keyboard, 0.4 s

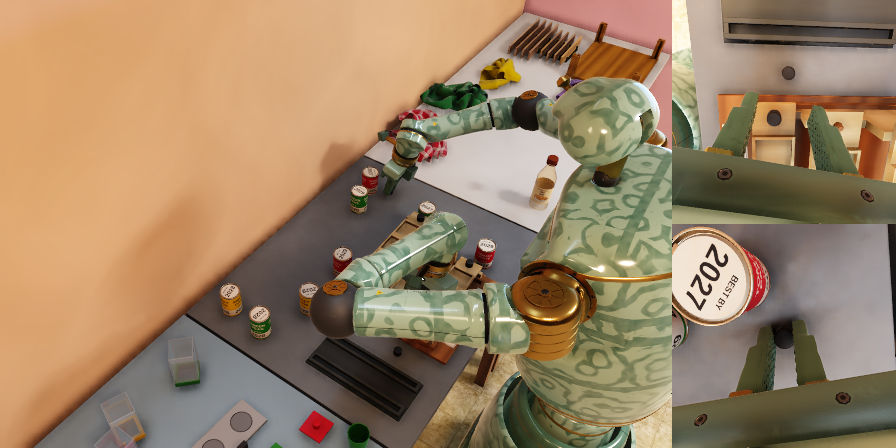R 170 1126 1308, -20 97 14, 58 0 81, 17. L 180 1021 790, -18 97 -17, -68 0 73, 46. Base. Camera 1142, 1 70 72, 100 -2 0

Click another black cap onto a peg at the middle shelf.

R> d3 r42 s5 e4 x17
